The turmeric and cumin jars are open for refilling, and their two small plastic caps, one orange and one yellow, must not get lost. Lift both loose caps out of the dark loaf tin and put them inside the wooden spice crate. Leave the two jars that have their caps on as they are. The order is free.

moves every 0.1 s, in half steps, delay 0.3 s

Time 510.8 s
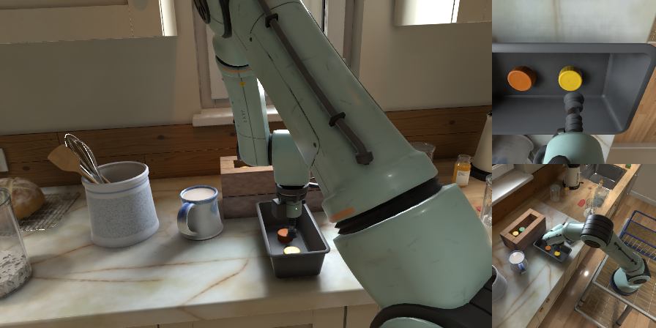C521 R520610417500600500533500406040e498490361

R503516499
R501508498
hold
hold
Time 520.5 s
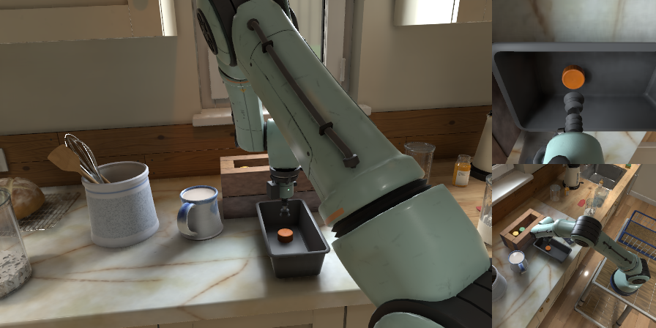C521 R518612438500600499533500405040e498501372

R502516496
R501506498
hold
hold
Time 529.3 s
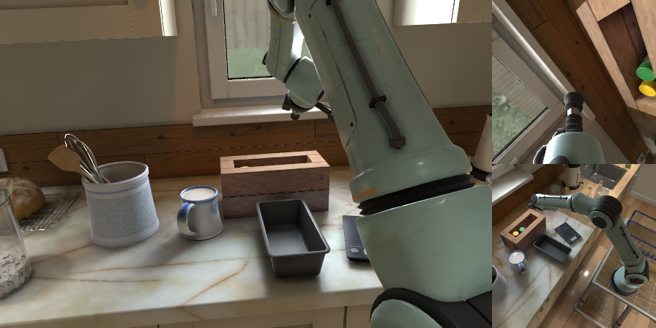C521 R530557485495556582471578445040e519484364

hold
hold
hold
hold
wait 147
done
